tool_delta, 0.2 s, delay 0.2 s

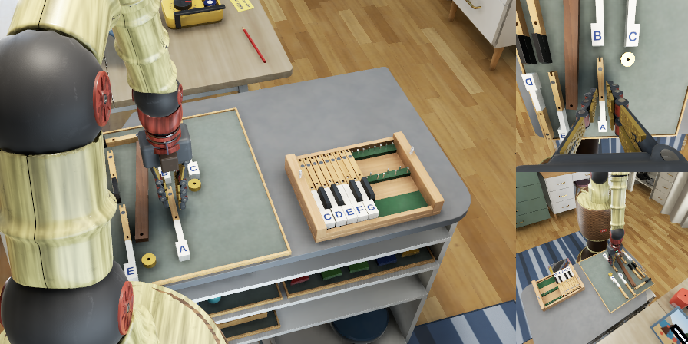R -168 972 792, 0 100 0, 96 1 27, 17. Base. Camera 1754, 0 75 66, 100 -1 0

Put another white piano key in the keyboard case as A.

R501499518
